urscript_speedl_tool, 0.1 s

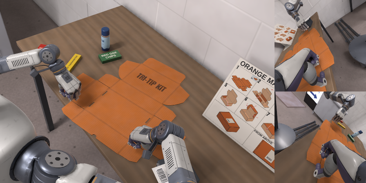R 68 949 577, 0 100 0, -79 0 62, 12, tips 16 16 107, 20 42 85, 6 43 74, -10 40 66, -22 39 60. L -233 949 814, 0 100 0, -79 0 62, 11, tips 16 -16 107, 21 -42 64, 6 -43 75, -10 -40 66, -22 -39 60. Base. Camera 1798, 5 73 68, 100 -7 0

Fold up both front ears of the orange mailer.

speedl(in_tool([-0.004, -0.006, 0.063, 0.00, 0.00, -0.04]), a=5) # right
rq_move(226) # right
set_thumb([0.000, 0.000, 0.000]) # right
set_index([-0.003, -0.006, -0.025]) # right
set_middle([0.000, 0.000, 0.000]) # right
set_ring([0.000, 0.000, 0.000]) # right
set_little([0.000, 0.000, 0.000]) # right
speedl(in_tool([0.012, -0.009, 0.063, 0.00, 0.00, -0.04]), a=5) # left
rq_move(224) # left
set_thumb([0.000, 0.000, 0.000]) # left
set_index([0.000, 0.000, 0.000]) # left
set_middle([0.000, 0.000, 0.000]) # left
set_ring([0.000, 0.000, 0.000]) # left
set_little([0.000, 0.000, 0.000]) # left
set_base([0.000, 0.000, 0.00])
